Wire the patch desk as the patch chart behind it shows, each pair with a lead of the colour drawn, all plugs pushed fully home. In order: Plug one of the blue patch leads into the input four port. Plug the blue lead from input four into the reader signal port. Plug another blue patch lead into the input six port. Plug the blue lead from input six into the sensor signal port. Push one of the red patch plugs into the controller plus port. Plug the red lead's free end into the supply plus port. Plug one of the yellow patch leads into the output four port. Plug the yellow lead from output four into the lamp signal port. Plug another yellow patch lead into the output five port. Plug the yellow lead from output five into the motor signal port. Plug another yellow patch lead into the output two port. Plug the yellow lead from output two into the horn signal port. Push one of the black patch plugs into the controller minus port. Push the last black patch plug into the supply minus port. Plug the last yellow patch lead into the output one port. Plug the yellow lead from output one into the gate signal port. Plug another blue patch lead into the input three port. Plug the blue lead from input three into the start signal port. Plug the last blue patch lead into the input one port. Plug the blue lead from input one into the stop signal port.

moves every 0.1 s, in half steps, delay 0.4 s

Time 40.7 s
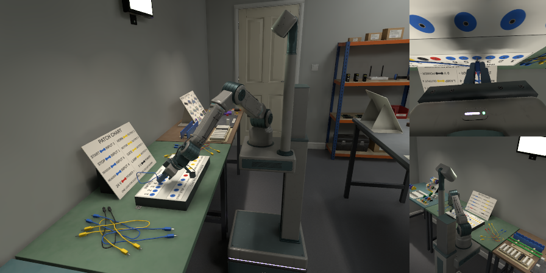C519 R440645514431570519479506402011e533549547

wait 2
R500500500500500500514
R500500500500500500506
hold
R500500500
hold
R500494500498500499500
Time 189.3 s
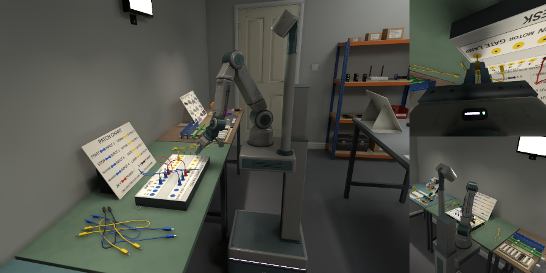C519 R483642588448581527453500412011e537515599

R502514501
R502514501
R502516501
R502518501
R502518501
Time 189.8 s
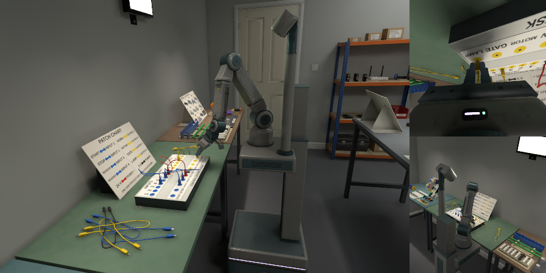C519 R483645588447580527453499412011e534517599

R502522501
R500500500499500497500
hold
hold
hold
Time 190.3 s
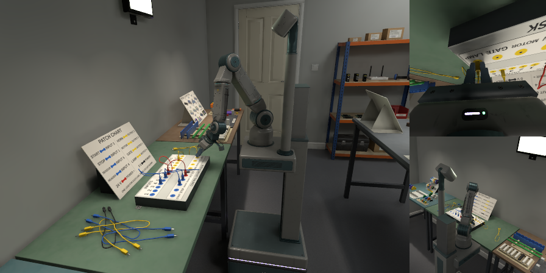C519 R483646588446579528453499412011e532518598

hold
hold
R502500501499500497515
R502500501499500497510
hold
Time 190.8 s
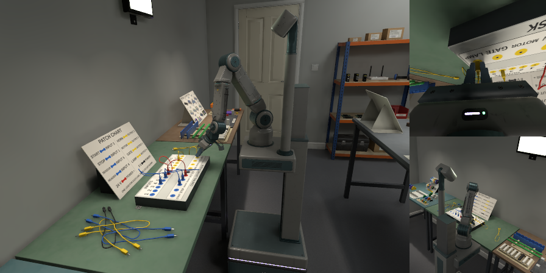C519 R483646588447580528453500412011e533517598

hold
hold
R501492498
R504484497
R508474497
R511464497
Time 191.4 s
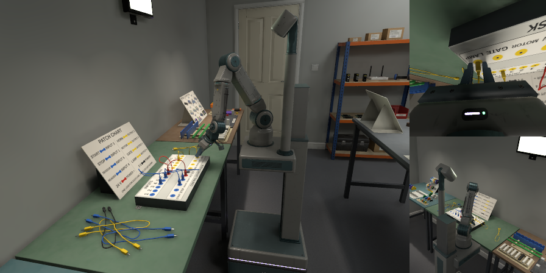C519 R483646588448581527453500412021e533517599

R513454493
R513450493500500500506
R506448497
R494450511500506500500
R475454534500518500500
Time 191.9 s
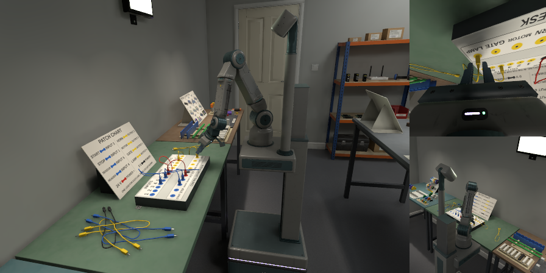C519 R485638587448581527453500412021e542512600

R462464555500532500500
R454480566500550500500
R453496568500562500500
R454504566501564498500
R456506567501564498500
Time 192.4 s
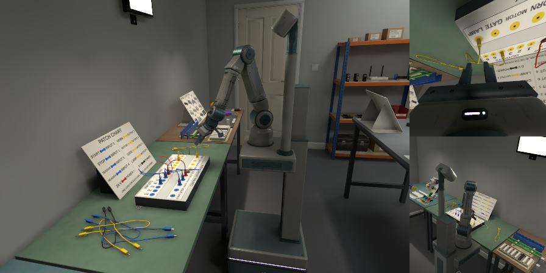C519 R482626593452581534442500418027e552508605

R457506568502566501500
R457508565499566502500
R458508564494564499500
R458506562485560499500
R464506556470554502500
